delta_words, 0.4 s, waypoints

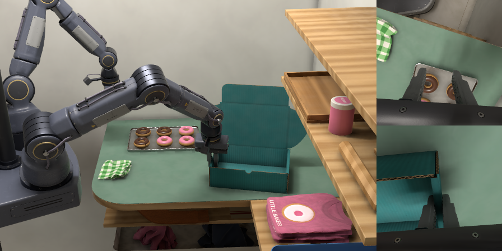R 66 938 1614, 5 97 25, -98 0 20, 9. L -314 847 1871, 0 100 0, -23 0 97, 40. Base. Camera 1000, -1 44 90, 100 2 0

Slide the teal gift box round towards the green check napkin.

R left 103 up 1 away 62 cw 29 close 2 L right 0 B500500500
